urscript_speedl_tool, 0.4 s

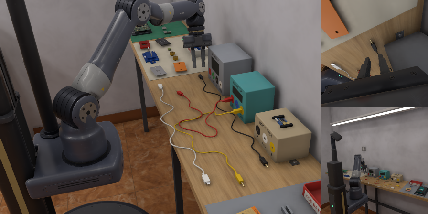R 107 612 1342, 3 94 -34, 100 0 8, 24. Base. Camera 674, -4 51 86, 100 8 0

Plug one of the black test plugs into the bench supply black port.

speedl(in_tool([0.020, 0.006, 0.017, -0.03, 0.01, -0.07]), a=5)
rq_move(200)
set_base([0.000, 0.000, 0.000])
